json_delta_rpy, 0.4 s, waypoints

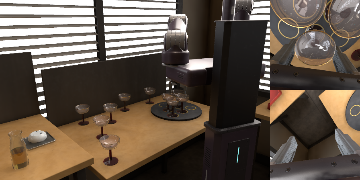R 314 -403 377, 0 0 -100, 9 100 0, 94. L 438 -51 122, 0 0 -100, 61 79 0, 87. Base. Camera -914 740 597, 91 -32 -28, -34 -94 -2

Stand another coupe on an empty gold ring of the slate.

{"right": {"position": {"x": -0.6, "y": 0.3, "z": 0.2}, "rotation": {"roll": -0.1, "pitch": -0.1, "yaw": 0.0}}, "left": {"position": {"x": -0.9, "y": 0.5, "z": -3.0}, "rotation": {"roll": -0.3, "pitch": -0.1, "yaw": 0.0}, "grip": 1.00}, "base": {"forward": -0.1, "left": -0.1, "turn_left": 0.0}}
